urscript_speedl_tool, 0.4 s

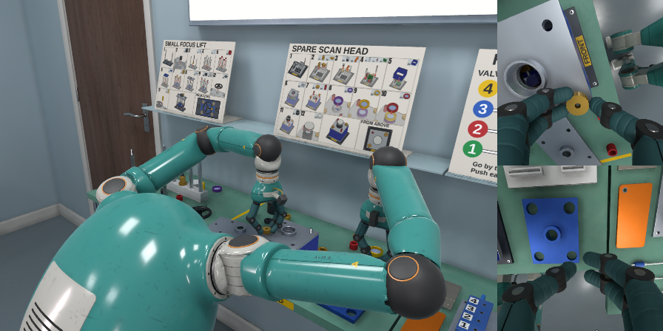R 295 494 741, 0 100 1, 76 0 -65, 7, tips 0 -13 146, 12 12 147, -12 12 147. L 51 517 917, 0 100 0, -89 0 -46, 19, tips 0 18 144, 12 -16 144, -12 -20 146. Base. Camera 651, 0 34 94, 100 0 0

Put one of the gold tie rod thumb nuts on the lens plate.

speedl(in_tool([0.000, 0.000, 0.000, 0.00, 0.00, 0.00]), a=5) # right
rq_move(240) # right
set_thumb([0.000, 0.000, 0.000]) # right
set_index([0.000, 0.000, 0.000]) # right
set_middle([0.000, 0.000, 0.000]) # right
speedl(in_tool([0.003, -0.003, 0.000, 0.00, 0.00, -2.16]), a=5) # left
rq_move(213) # left
set_thumb([0.000, 0.004, 0.003]) # left
set_index([0.000, -0.006, 0.005]) # left
set_middle([0.000, 0.000, 0.000]) # left
set_base([0.000, 0.000, 0.000])
